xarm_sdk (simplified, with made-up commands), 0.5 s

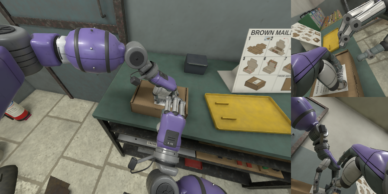R 393 7 145, 94 11 -32, 33 -14 93, 40, tips 16 20 124, 21 74 126, 4 74 126, -12 75 121. L 459 18 86, -5 -4 -100, -25 97 -2, 34, tips 15 -22 124, 21 -72 125, 4 -70 125, -12 -72 122. Base. Head 15 50. Camera 159 20 459, 62 16 -77, 25 -97 0
right.set_servo_cartesian([393.1, 6.9, 145.0, 108.8, -9.7, 93.6])
right.set_gripper_position(350)
right.move_thumb(15.5, 19.7, 124.4)
right.move_index(20.9, 74.4, 125.6)
right.move_middle(3.5, 74.2, 125.5)
right.move_ring(-12.3, 74.6, 121.2)
left.set_servo_cartesian([459.4, 18.1, 85.5, -178.7, -3.6, -165.8])
left.set_gripper_position(301)
left.move_thumb(15.4, -21.8, 124.3)
left.move_index(21.0, -71.5, 125.5)
left.move_middle(3.9, -70.0, 124.7)
left.move_ring(-12.1, -71.7, 121.7)
base.move(0.0, 0.0, 0.0)
head.move(14.7, 50.2)

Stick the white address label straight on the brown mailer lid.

right.set_servo_cartesian([394.1, 6.8, 144.3, 108.9, -9.7, 93.5])
right.move_thumb(15.3, 19.3, 124.6)
right.move_index(20.8, 74.4, 125.6)
right.move_middle(3.6, 74.3, 125.5)
right.move_ring(-12.2, 74.0, 121.1)
left.set_servo_cartesian([487.9, 44.7, 139.4, -179.4, -2.5, -160.3])
left.set_gripper_position(303)
left.move_thumb(15.0, -22.4, 124.5)
left.move_index(21.0, -71.7, 125.2)
left.move_middle(3.9, -72.2, 125.6)
left.move_ring(-12.2, -72.5, 121.7)
base.move(0.1, -0.1, 0.0)
head.move(14.6, 50.2)
